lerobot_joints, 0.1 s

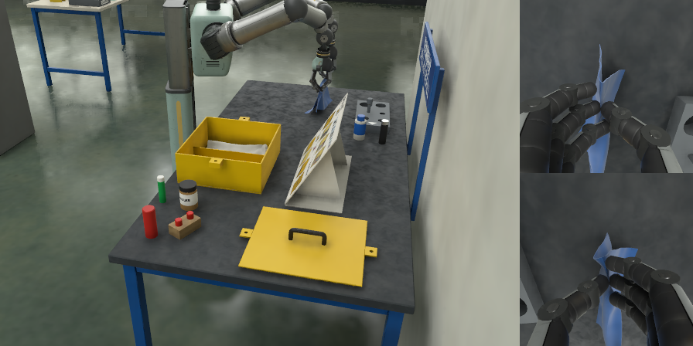R joints 119 17 -121 97 -66 25 4, 539 -92 136, -1 -1 -100, -96 29 1, 0, tips 0 -6 145, 23 8 145, 0 10 148, -23 9 145. L joints 117 14 -122 83 -68 28 -39, 598 92 138, 1 0 -100, 96 -29 1, 0, tips 0 3 145, 23 -19 146, 0 -14 149, -23 1 145. Torso joints 665. Base. Camera 155 -2252 912, 4 87 -49, 100 -4 1
{"right_j1.pos": 119.4, "right_j2.pos": 17.4, "right_j3.pos": -120.6, "right_j4.pos": 97.1, "right_j5.pos": -66.4, "right_j6.pos": 25.5, "right_j7.pos": 3.9, "right_grip.pos": 0, "right_thumb_x.pos": 0.0, "right_thumb_y.pos": -6.4, "right_thumb_z.pos": 145.1, "right_index_x.pos": 23.0, "right_index_y.pos": 8.3, "right_index_z.pos": 145.4, "right_middle_x.pos": 0.0, "right_middle_y.pos": 10.3, "right_middle_z.pos": 148.0, "right_ring_x.pos": -23.0, "right_ring_y.pos": 9.1, "right_ring_z.pos": 145.1, "left_j1.pos": 116.5, "left_j2.pos": 13.5, "left_j3.pos": -121.8, "left_j4.pos": 82.9, "left_j5.pos": -67.7, "left_j6.pos": 28.0, "left_j7.pos": -39.1, "left_grip.pos": 0, "left_thumb_x.pos": 0.0, "left_thumb_y.pos": 3.1, "left_thumb_z.pos": 145.1, "left_index_x.pos": 23.0, "left_index_y.pos": -19.3, "left_index_z.pos": 145.5, "left_middle_x.pos": 0.0, "left_middle_y.pos": -13.5, "left_middle_z.pos": 148.6, "left_ring_x.pos": -23.0, "left_ring_y.pos": 1.0, "left_ring_z.pos": 145.1, "t1.pos": 665.3, "forward.pos": 0.0, "left.pos": 0.0, "turn_left.pos": 0.0}

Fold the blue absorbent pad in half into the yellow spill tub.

{"right_j1.pos": 120.6, "right_j2.pos": 17.7, "right_j3.pos": -119.8, "right_j4.pos": 97.8, "right_j5.pos": -67.3, "right_j6.pos": 26.4, "right_j7.pos": 4.1, "right_grip.pos": 0, "right_thumb_x.pos": 0.0, "right_thumb_y.pos": 1.6, "right_thumb_z.pos": 141.4, "right_index_x.pos": 23.0, "right_index_y.pos": 8.1, "right_index_z.pos": 145.4, "right_middle_x.pos": 0.0, "right_middle_y.pos": 1.1, "right_middle_z.pos": 144.7, "right_ring_x.pos": -23.0, "right_ring_y.pos": 8.8, "right_ring_z.pos": 145.0, "left_j1.pos": 117.8, "left_j2.pos": 14.0, "left_j3.pos": -121.2, "left_j4.pos": 83.7, "left_j5.pos": -68.6, "left_j6.pos": 28.7, "left_j7.pos": -39.0, "left_grip.pos": 0, "left_thumb_x.pos": 0.0, "left_thumb_y.pos": -4.9, "left_thumb_z.pos": 141.3, "left_index_x.pos": 23.0, "left_index_y.pos": -19.0, "left_index_z.pos": 145.4, "left_middle_x.pos": 0.0, "left_middle_y.pos": -3.1, "left_middle_z.pos": 144.9, "left_ring_x.pos": -23.0, "left_ring_y.pos": 1.9, "left_ring_z.pos": 145.0, "t1.pos": 665.4, "forward.pos": -0.1, "left.pos": 0.0, "turn_left.pos": 0.0}
